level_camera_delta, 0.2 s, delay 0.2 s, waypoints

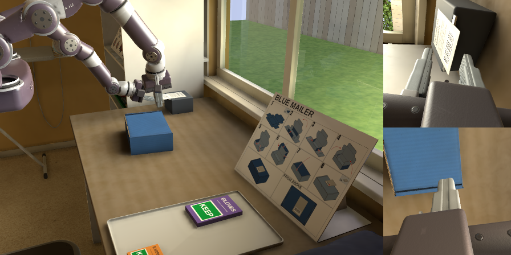R -126 475 1346, 1 93 36, 95 -12 30, 0. L -168 576 1747, 88 31 37, -29 95 -12, 40. Base. Camera 667, 0 39 92, 100 1 0

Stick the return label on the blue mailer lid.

R502505502500503500501 L522507509500502499500 B500500500
